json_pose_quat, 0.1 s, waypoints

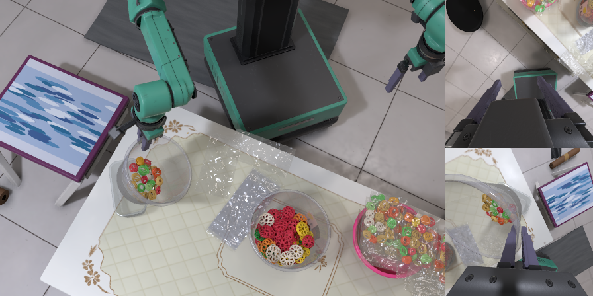R 292 -517 232, -5 -21 -98, -98 -20 9, 10. L 389 127 308, 0 0 -100, 0 -100 0, 80. Camera 753 -494 1282, -34 14 -93, 35 94 1
{"right": {"position": [0.292, -0.517, 0.232], "rotation": [0.098, 0.774, -0.624, 0.047], "gripper": 0.010}, "left": {"position": [0.389, 0.127, 0.308], "rotation": [0.001, -1.000, 0.000, 0.001], "gripper": 0.080}}

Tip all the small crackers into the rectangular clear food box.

{"right": {"position": [0.267, -0.616, 0.204], "rotation": [0.207, 0.791, -0.568, 0.098], "gripper": 0.007}, "left": {"position": [0.388, 0.128, 0.308]}}
